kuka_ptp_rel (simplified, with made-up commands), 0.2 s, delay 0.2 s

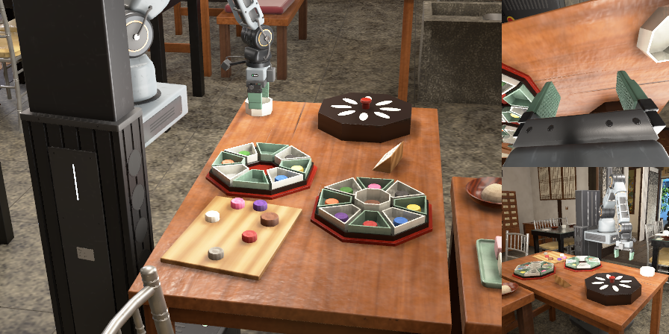R joints 33 42 113 -1 25 49, 402 -227 100, 0 0 -100, 99 15 0, 94. Torso joints 545. Base. Camera -1519 -919 834, 85 32 -42, 34 -94 -2

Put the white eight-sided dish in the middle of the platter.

PTP_REL {A1 -5.03, A2 4.08, A3 -8.62, A4 -0.63, A5 4.79, A6 4.85}
GRIP(94.0)
